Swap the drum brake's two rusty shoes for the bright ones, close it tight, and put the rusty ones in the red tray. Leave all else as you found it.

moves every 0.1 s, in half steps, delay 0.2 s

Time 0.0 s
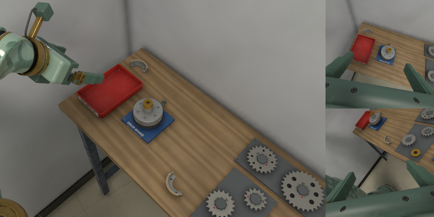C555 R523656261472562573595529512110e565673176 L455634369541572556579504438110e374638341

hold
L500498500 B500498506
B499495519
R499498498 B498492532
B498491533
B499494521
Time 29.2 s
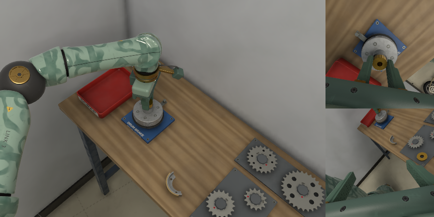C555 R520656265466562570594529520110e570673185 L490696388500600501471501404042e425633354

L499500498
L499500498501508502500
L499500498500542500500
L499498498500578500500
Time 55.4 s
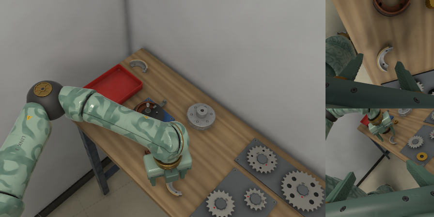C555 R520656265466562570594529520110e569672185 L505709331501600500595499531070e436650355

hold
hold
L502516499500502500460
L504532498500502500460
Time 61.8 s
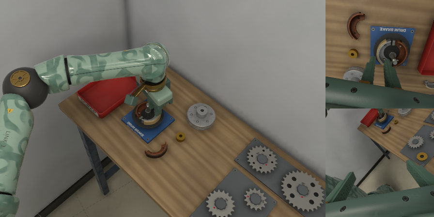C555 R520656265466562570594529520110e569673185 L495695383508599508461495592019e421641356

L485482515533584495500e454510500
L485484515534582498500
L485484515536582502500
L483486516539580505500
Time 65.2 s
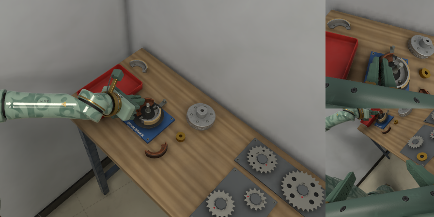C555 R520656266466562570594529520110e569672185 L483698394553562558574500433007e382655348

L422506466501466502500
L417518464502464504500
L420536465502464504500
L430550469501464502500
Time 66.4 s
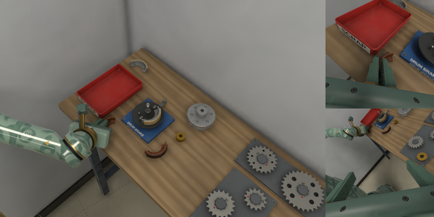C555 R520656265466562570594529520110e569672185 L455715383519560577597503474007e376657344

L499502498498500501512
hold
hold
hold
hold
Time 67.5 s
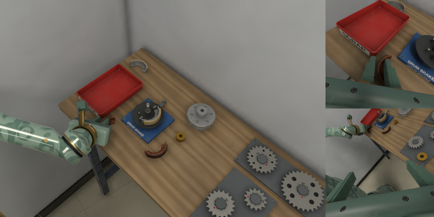C555 R520656265466562570594529520110e569672185 L456708385519562576596503473019e374656343

L535488587486512502540
L536494593486514502540
L536496593486514502540
L538496594485512504540
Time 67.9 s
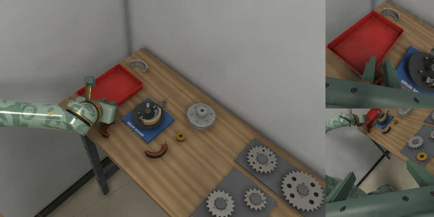C555 R520656266466562570594529520110e569672185 L463705403524570568594502465058e380656347

L537496595485512504500
L537496595486514504500e578498530
L536496593486514504500
L533498588489512505500
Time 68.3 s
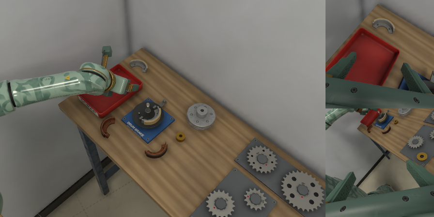C555 R520656266466562570594529520110e569672185 L471705424527579556590501456098e395657353

L530504581492508506500
L522510560495506504500
L511516536
L503512518
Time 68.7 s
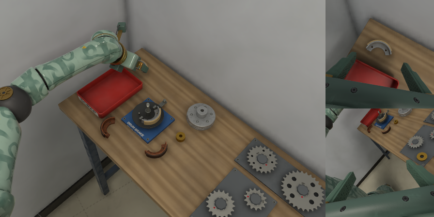C555 R520656266466562570594529520110e569672185 L477706440528584547587500450098e418658357

hold
hold
hold
hold
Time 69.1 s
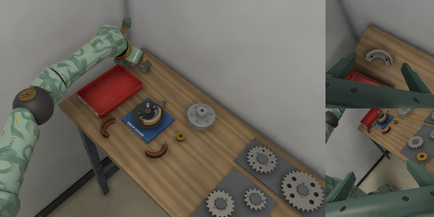C555 R520656266466562570594529520110e569672185 L479708443528584547586500449098e423659357

hold
L500502500
hold
hold
L497498499
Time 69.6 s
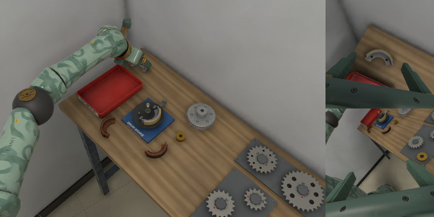C555 R520656266466562570594529520110e569672185 L479708443527584547586500449098e423659357

hold
L500500500500500500489
L505514507
L511532515
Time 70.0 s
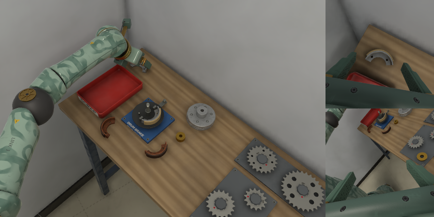C555 R520656265466562570594529520110e569672185 L479709444528584547586500449086e423659357

L512538512
L505532507
L498520501
hold
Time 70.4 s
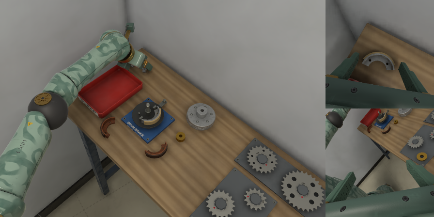C555 R520656266466562570594529520110e569672185 L480716446527584547586500449087e432662356

hold
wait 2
L500498500500500500460
L500498500500500500460
L499498498500500500460
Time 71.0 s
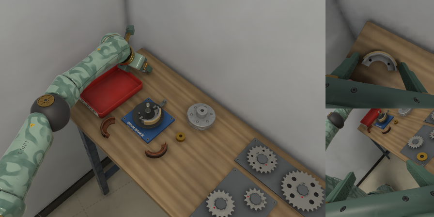C555 R520656266466562570594529520110e569672185 L480717446527584547586500449078e432663355

L499498498500500500490
L500498500500500500490
L500498500500500500490
hold
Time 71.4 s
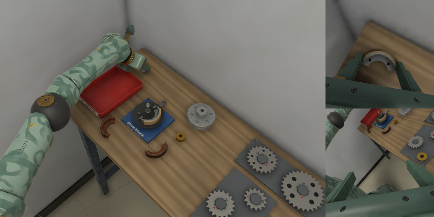C555 R520656266466562570594529520110e569672185 L480717446527584547586500449071e433663355

hold
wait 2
L501474493500494500500
L501452482500486500500
L501448462499470498500
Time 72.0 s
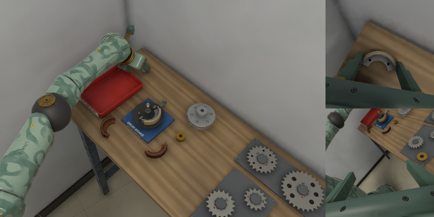C555 R520656266466562570594529520110e569672185 L480716446527584547587500450071e431662356

L505454441499454498500e449462507
L506464423498440501500
L507474410498432501500
L508478403499428503500
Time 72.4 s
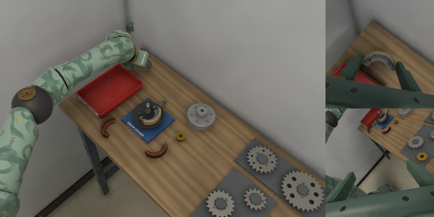C555 R520656266466562570594529520110e569673185 L481705436514583554597500475071e420655357

L508480398499426503500
L511480393499424503500
L512480390499424503500e569466492
L511484399500432504500
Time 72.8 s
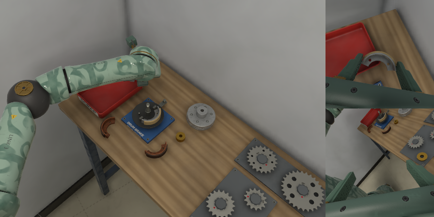C555 R520656266466562570594529520110e569672185 L483700415484583554596499530071e426650357

L510490411500444504500
L507504436499464503500
L507518465498482501500
L502520484
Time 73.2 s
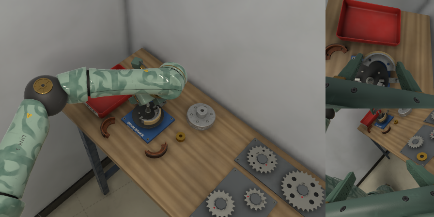C555 R520656265466562570594529520110e569672185 L485698395461581543573499569071e437644354

hold
L499500498
hold
hold
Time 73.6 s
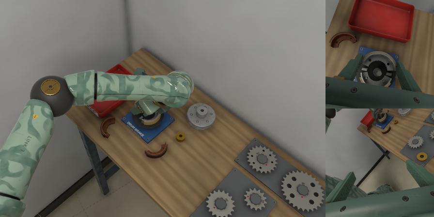C555 R520656266466562570594529520110e569672185 L486701392459582540569499572071e438645354

L501506497
L503516497501500497500
L502520499
L500516500
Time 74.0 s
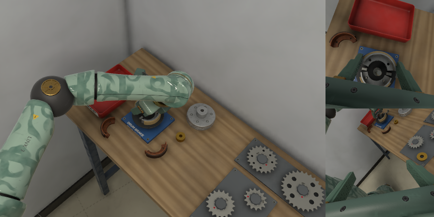C555 R520656265466562570594529520110e569672185 L486702391459582540569499572071e438646354

L500514500
L500514500
L499510498
hold
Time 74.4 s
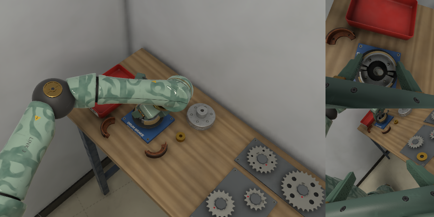C555 R520656265466562570594529520110e569672185 L487707391460582540569499572071e439648354

hold
hold
L498500501500500500515
hold
hold
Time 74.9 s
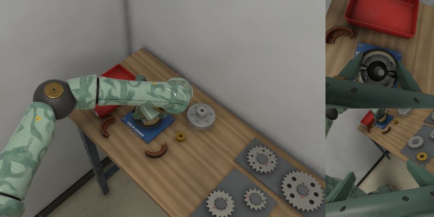C555 R520656265466562570594529520110e569672185 L487707391460582540569499572071e439648355

hold
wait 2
L502470499497504499500
L504444498496514495500
L513438499490534491500
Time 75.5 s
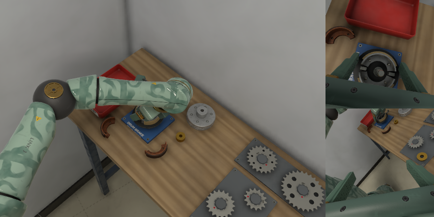C555 R520656266466562570594529520110e569673185 L487705392460582540570499571086e438647355

L523444499486556487500
L536452498487566484500
L545462498491568484474
L555476496497568484500
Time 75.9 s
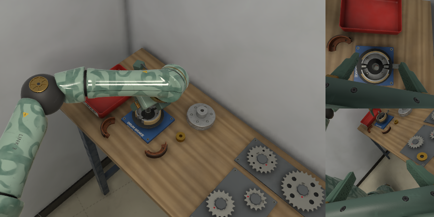C555 R520656266466562570594529520110e569673185 L491694391480588543588498547086e429645356

L561486495504570483500
L563498495510570483500
L563506495514568483500e479524502
L563510495522566484500
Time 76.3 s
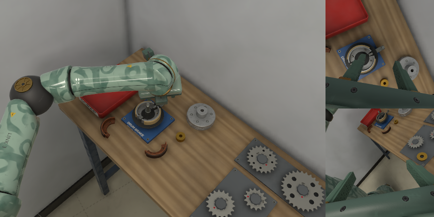C555 R520656265466562570594529520110e569673185 L503689390513589544599488496060e424650357

L563512495526564484500
L560516494532562484500
L557520495536560482500
L550526496540556483500
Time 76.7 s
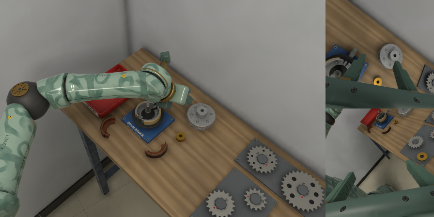C555 R520656265466562570594529520110e569672185 L517692389544579543583483447060e420656357

L543532494541550484500
L531536495534536488500
L516536497520520491500
L507524497509508496500
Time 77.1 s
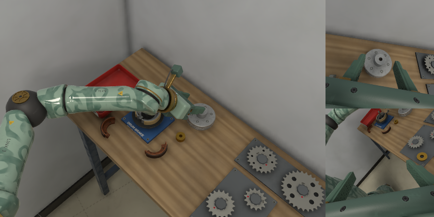C555 R520656266466562570594529520110e569672185 L528697388569560541553496416060e417664357

hold
hold
hold
L512506508500500500490
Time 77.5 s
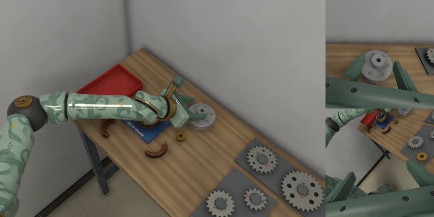C555 R520656265466562570594529520110e569672185 L530701388573555540548500412060e417666356

L526512515
L526522515
L517530510
L507528506
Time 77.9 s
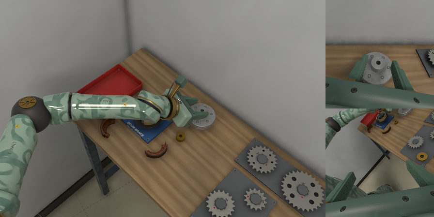C555 R520656266466562570594529520110e569672185 L534705390573555540548500412050e422667356

L501522502
L500512500
hold
hold
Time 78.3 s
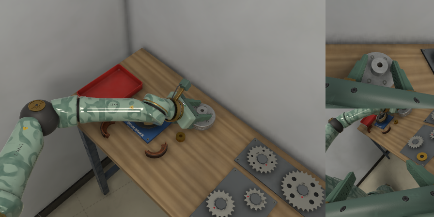C555 R520656266466562570594529520110e569672185 L535710391573555540548500412050e424669355

L497498499500500500460
L497498499500500500460
L499498498500500500460
L500498500500500500490
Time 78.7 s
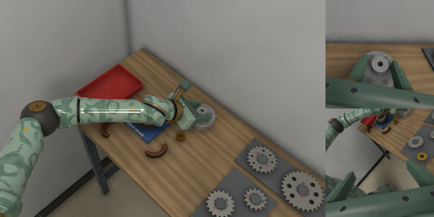C555 R520656266466562570594529520110e569672185 L535710391573555540548500412033e424669355

L500498500500500500490
L500498500500500500490
hold
hold
L499498498
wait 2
L497472499
L493444499500498500500
L478424499499494498500
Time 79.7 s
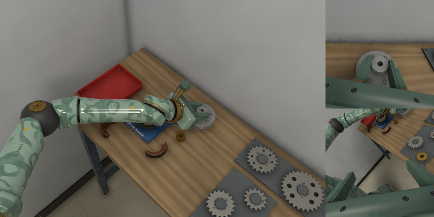C555 R520656266466562570594529520110e569672185 L535708391573556540548500412033e424669356

L459418496499490498500
L439422496502488499500
L424434496502488499500
L411450495500488500500
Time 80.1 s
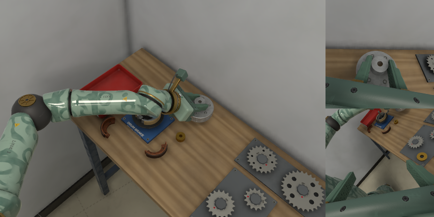C555 R520656266466562570594529520110e569672185 L529693391571555544553500415033e415662357

L402464494500488500500
L399476493500486500500
L402486494500486500500
L419504494500490500500
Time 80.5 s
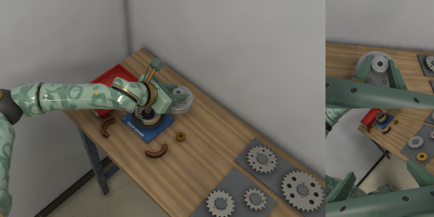C555 R520656266465562570594529520110e569673185 L506683390565555552562500422033e397658354

L439520496500494500500
L464532498500496500500
L485534500
L496518500
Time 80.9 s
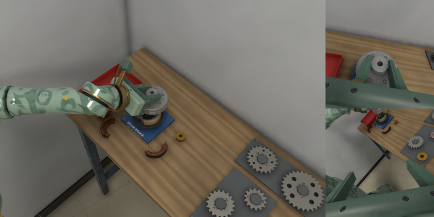C555 R520656266466562570594529520110e569672185 L493686389563555555566500425033e386656349

L499504498
L498498496
hold
hold
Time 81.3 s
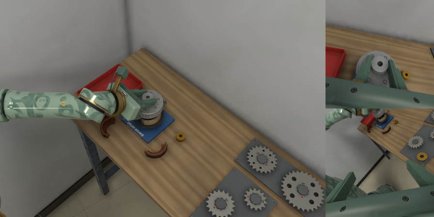C555 R520656266466562570594529520110e569672185 L492690389562555555566500425033e385657349

L499504498
L499510498
L500512500
L500510500
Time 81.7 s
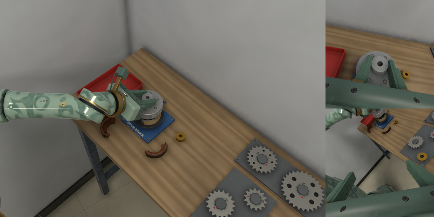C555 R520656266466562570594529520110e569672185 L492691389562555555566500425033e385657349

L499504498
hold
hold
hold
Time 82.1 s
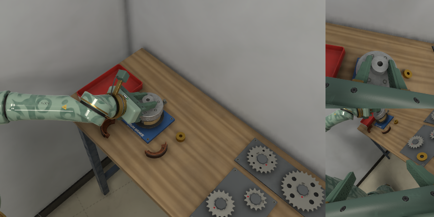C555 R520656266466562570594529520110e569672185 L492693389562555555566500425033e385657349

hold
hold
L499494498
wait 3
L497510499
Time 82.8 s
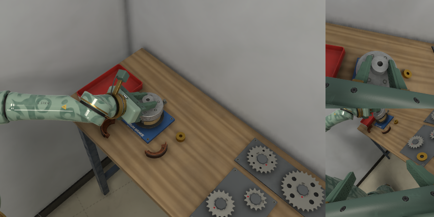C555 R520656266466562570594529520110e569672185 L492693389562555555566500425033e385657349

L498522501
L500522500
L499520498
L499518498
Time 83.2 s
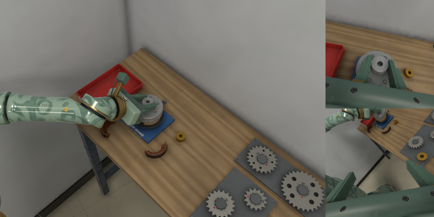C555 R520656266466562570594529520110e569672185 L492697389563555555566500425033e386658349

L497516499
L497508499
hold
hold
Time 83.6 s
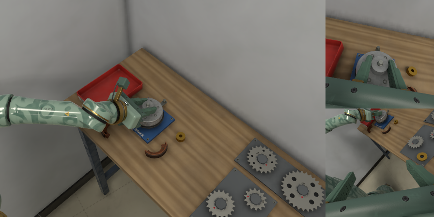C555 R520656266466562570594529520110e569672185 L492700389563555555566500425033e386659349

L500500500498500501517
hold
hold
L499498498
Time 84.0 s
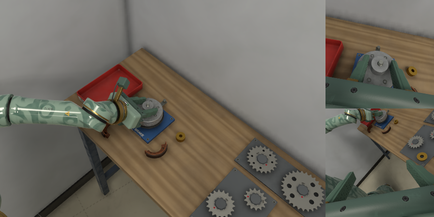C555 R520656266466562570594529520110e569672185 L492700389562556555566499425050e386659350

hold
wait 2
L499474498
L499450498495496498500
L503442497473480492500
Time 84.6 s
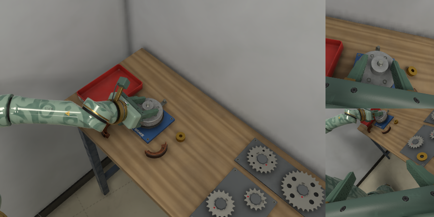C555 R520656266466562570594529520110e569672185 L492698389562556555566499425050e386659349

L509448492451464488500
L522464484442456486500e548486521
L530482478440452487505
L532500478441448489500
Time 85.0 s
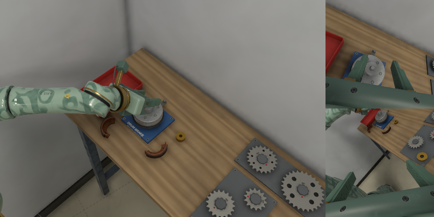C555 R520656266466562570594529520110e569673185 L494688387555567549581473447050e392656352

L534512477442444492500
L534520477446440495500
L531524476448438496500
L527528477452436499500
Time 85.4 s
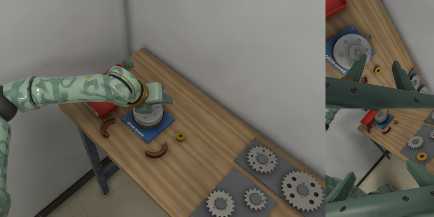C555 R520656266466562570594529520110e570672185 L502690383541583537589455501055e407655356

L528526479455434502500
L528526479459432505500
L527528477461430506500e566484498
L525528478465428509500
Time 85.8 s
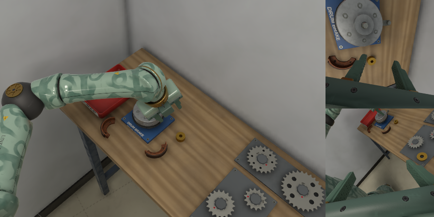C555 R520656266466562570594529520110e570672185 L508696378525594523574466558055e422654357

L524528481468428512500
L523532482471430514500
L517534484475434517500
L512534488484450513500
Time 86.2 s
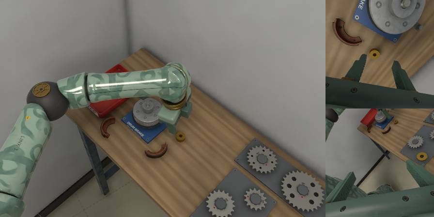C555 R520656266466562570594529520110e570672185 L513703374508599507533490594055e437651355

L508530492492470508500
L502518495497486503500
L499506498498496501500
hold
